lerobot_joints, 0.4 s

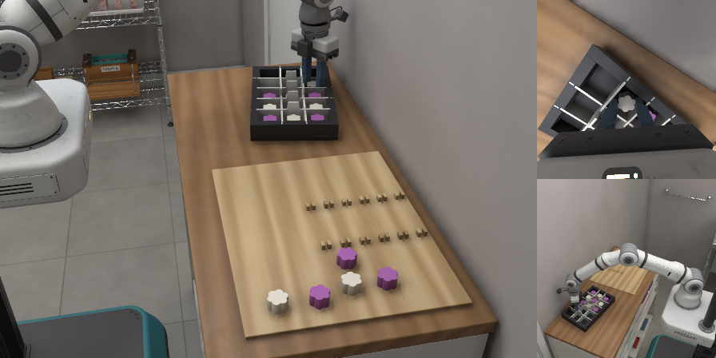R joints -22 59 68 0 53 -12, 694 252 49, 0 0 -100, 56 -83 0, 31. Torso joints 544. Base. Camera 325 -1080 723, 15 80 -57, 98 -19 -1
{"j1.pos": -21.7, "j2.pos": 59.4, "j3.pos": 67.6, "j4.pos": -0.2, "j5.pos": 52.8, "j6.pos": -12.1, "grip.pos": 28, "t1.pos": 543.9, "forward.pos": 0.0, "left.pos": 0.0, "turn_left.pos": 0.0}

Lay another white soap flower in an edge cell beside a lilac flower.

{"j1.pos": -21.7, "j2.pos": 59.4, "j3.pos": 67.6, "j4.pos": -0.1, "j5.pos": 52.9, "j6.pos": -12.2, "grip.pos": 42, "t1.pos": 543.9, "forward.pos": 0.2, "left.pos": 0.0, "turn_left.pos": 0.0}
